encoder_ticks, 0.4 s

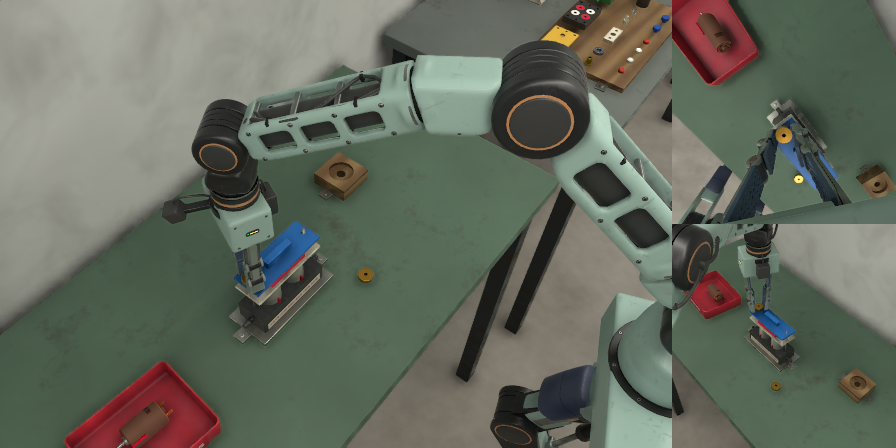R joints 5 42 14 72 -10 67 -36, 626 35 1006, -1 0 -100, 72 -69 -1, 25. Torso joints 374. Base. Camera 333 531 1841, 19 -59 -79, -95 -31 1
2106,2529,2210,2870,1932,2810,1634,25,374,0,0,2048

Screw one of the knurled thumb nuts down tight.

2023,2522,2071,2869,2030,2802,2200,17,374,0,0,2048
